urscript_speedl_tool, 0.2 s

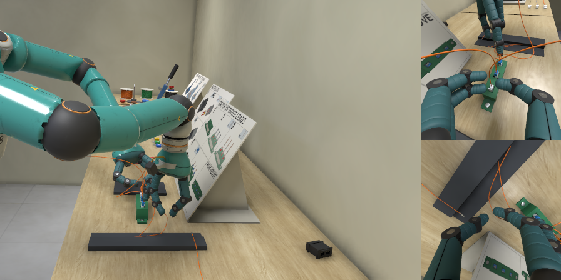R -63 379 911, -2 100 4, -84 -4 55, 42, tips 0 -12 145, 12 12 146, -12 83 141. L -147 372 1040, 48 52 -71, -86 12 -49, 12, tips 0 15 129, 12 -14 131, -12 -14 130. Base. Camera 435, 2 22 98, 100 -9 0

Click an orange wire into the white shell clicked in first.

speedl(in_tool([0.012, -0.003, 0.028, -0.13, 0.17, -0.31]), a=5) # right
rq_move(255) # right
set_thumb([0.000, 0.008, -0.005]) # right
set_index([0.000, -0.005, -0.003]) # right
set_middle([0.000, -0.005, -0.005]) # right
speedl(in_tool([0.003, -0.002, -0.004, -0.04, -0.31, 0.09]), a=5) # left
rq_move(231) # left
set_thumb([0.000, 0.000, 0.000]) # left
set_index([0.000, 0.000, 0.000]) # left
set_middle([0.000, 0.000, 0.000]) # left
set_base([0.002, 0.001, 0.00])
